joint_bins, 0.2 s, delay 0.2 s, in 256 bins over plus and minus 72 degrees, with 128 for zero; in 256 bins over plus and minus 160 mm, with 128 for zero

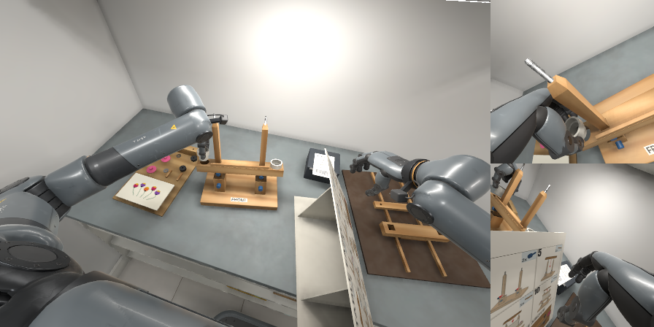R joints 19 68 -33 126 47 -48 28, 556 -187 215, 14 9 -99, 85 49 17, 56, tips 17 10 123, 27 82 124, 6 83 124, -16 83 121. L joints 24 59 -29 115 42 -90 64, 550 303 189, -23 -5 -97, -89 -39 23, 33, tips 16 -21 123, 26 -70 125, 6 -71 124, -14 -43 56. Torso joints 693. Base. Head 17 49. Camera 125 23 684, 63 20 -75, 30 -95 0

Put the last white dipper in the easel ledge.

128 128 128 128 128 128 128 148 128 128 128 128 128 128 128 128 128 128 128 128 127 128 127 128 127 129 128 48 129 127 129 128 128 128 128 128 128 128 128 128 128 128 128 128 128 128
